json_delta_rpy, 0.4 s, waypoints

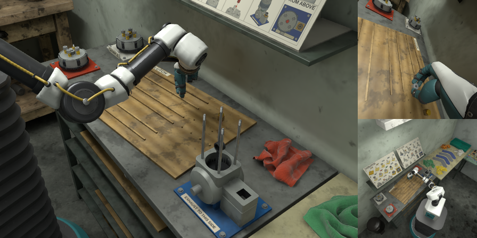R 514 -415 120, 0 0 -100, 73 68 0, 9, tips 15 34 124, 24 58 125, 6 59 125, -10 42 56, -22 42 51. Base. Camera -260 -992 759, 63 48 -61, 60 -80 0

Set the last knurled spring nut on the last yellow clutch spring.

{"arm": {"position": {"x": 0.0, "y": -0.3, "z": 0.6}, "rotation": {"roll": 0.0, "pitch": 0.0, "yaw": -0.1}, "grip": 0.00, "thumb": {"thumb_x": 0.3, "thumb_y": 9.9, "thumb_z": -3.0}, "index": {"index_x": -1.2, "index_y": -5.7, "index_z": -1.9}, "middle": {"middle_x": -0.1, "middle_y": -4.7, "middle_z": -1.9}, "ring": {"ring_x": -0.1, "ring_y": 0.2, "ring_z": -0.1}, "little": {"little_x": 0.3, "little_y": 0.0, "little_z": -0.1}}, "base": {"forward": -0.3, "left": 20.0, "turn_left": 4.1}}
